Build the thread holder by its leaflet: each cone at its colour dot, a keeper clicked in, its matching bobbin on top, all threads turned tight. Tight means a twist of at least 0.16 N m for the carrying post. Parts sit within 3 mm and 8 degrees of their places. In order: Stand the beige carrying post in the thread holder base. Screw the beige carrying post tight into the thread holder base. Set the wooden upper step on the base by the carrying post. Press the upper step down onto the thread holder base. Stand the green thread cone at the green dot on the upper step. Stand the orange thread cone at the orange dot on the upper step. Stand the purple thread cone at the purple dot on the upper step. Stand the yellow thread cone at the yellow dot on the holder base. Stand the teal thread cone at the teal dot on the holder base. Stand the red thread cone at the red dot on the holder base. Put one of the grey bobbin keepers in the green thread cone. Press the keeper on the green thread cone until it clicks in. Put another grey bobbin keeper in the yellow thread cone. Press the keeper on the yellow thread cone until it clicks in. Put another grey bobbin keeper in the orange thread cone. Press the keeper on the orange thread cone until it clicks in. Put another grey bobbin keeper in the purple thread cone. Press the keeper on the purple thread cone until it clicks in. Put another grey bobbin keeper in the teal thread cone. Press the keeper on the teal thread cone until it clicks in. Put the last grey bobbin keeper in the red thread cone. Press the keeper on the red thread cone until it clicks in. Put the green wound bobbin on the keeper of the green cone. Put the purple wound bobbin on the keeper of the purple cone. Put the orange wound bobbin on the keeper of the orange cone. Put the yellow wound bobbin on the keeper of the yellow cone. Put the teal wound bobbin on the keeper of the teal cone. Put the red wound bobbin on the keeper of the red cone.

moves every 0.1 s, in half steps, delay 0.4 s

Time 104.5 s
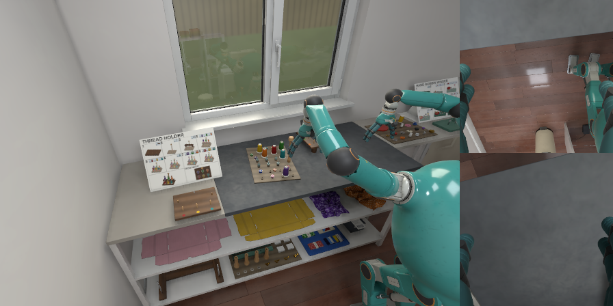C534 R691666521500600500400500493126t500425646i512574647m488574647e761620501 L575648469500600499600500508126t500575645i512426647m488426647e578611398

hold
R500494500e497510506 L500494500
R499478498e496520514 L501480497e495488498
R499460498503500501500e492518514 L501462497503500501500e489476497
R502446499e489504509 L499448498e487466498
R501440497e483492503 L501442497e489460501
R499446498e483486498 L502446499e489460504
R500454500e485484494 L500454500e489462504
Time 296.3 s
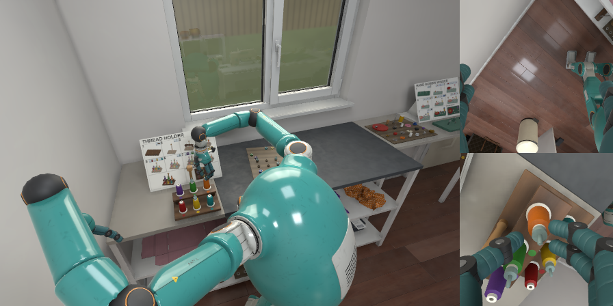C534 R453680475500600500576500435027t500477645i512521647m488521647e519621510 L399630333500600500560500580126t500575645i512426647m488426647e450594285

R556470540500514500500
R584488561500524500500e595486532
R600504573499532498500e619490533
R605512574499540498500e625494524
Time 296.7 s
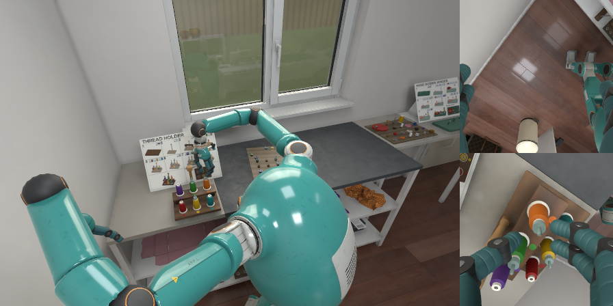C534 R454673475500600500575500434029t500476645i512522647m488522647e520618510 L399630333500600500560500580126t500575645i512426647m488426647e450594285

R606520576499544498500e627500514
R604522577500548500500e627498503
R603524575500552500500e623496491
R605528574501554497500e617492481
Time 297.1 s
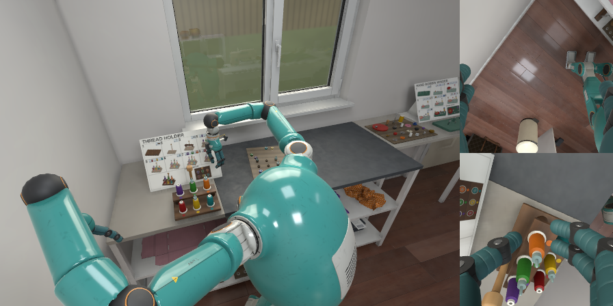C534 R470669487499600500563500423029t500476645i512522647m488522647e539615516 L399629333500600500560500580126t500575645i512426647m488426647e450594285

R603528575501554497500
R603528575500556500500
R603528575500556500500
R603532575500554500500
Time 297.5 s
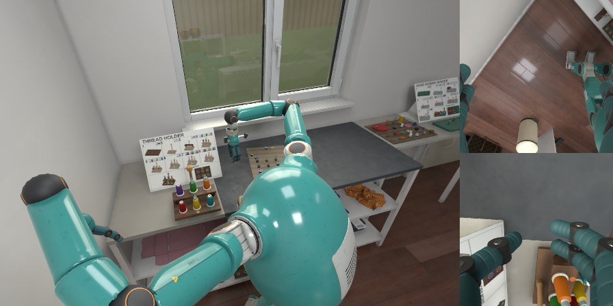C534 R493674503499600500532500405029t500476645i512522647m488522647e567615517 L399630333500600500560500580126t500575645i512426647m488426647e450594285

R603534573502552499500
R603534573502550499500
R601536574500546500500
R600540573500542500500
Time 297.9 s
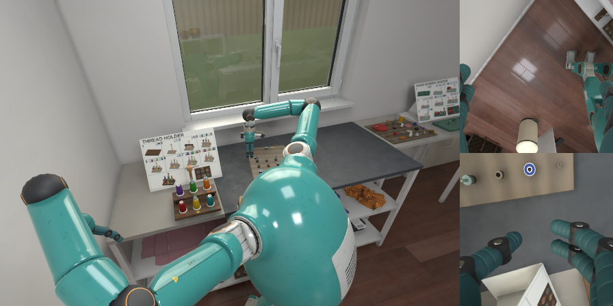C534 R516680519500600500491500400029t500476645i512522647m488522647e589613510 L399629333500600500560500580126t500575645i512426647m488426647e450594285

R595546568502536499500
R587550562502528499500
R561546544502518499500
R535538526502512499500
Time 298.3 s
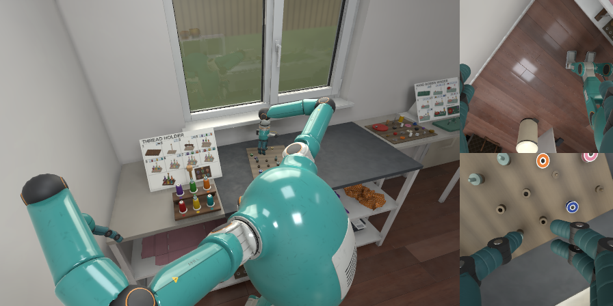C534 R538688536499600500455500411029t500476645i512522647m488522647e601609501 L399630333500600500560500580126t500575645i512426647m488426647e450594285

R515522510
hold
hold
hold
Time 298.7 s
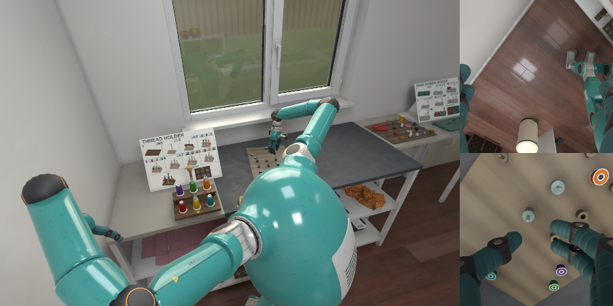C534 R556698548500600500437500422029t500476645i512522647m488522647e603609500 L399630333500600500560500580126t500575645i512426647m488426647e450594285

hold
R498502501
R499512498498500501500
R500524496
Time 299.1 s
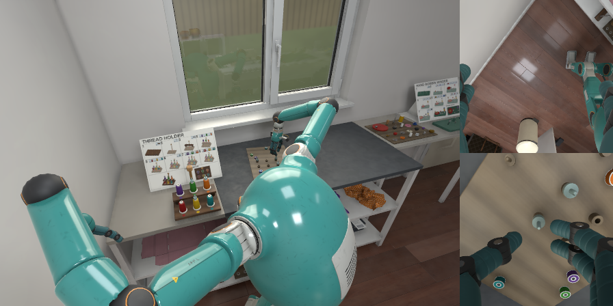C534 R558700550500600501435501424029t500476645i512522647m488522647e603609500 L399630333500600500560500580126t500575645i512426647m488426647e450594285

R501534497
R502538499
R500534500499500498500
R500526500
R502514499
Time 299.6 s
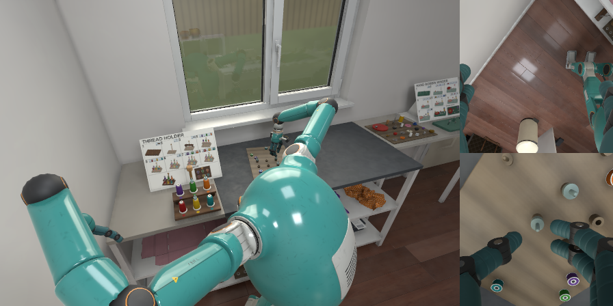C534 R557703549500600500435500424029t500476645i512522647m488522647e602610501 L399630333500600500560500580126t500575645i512426647m488426647e450594285

hold
R500500500
hold
Rt500504500i500495500m500496500
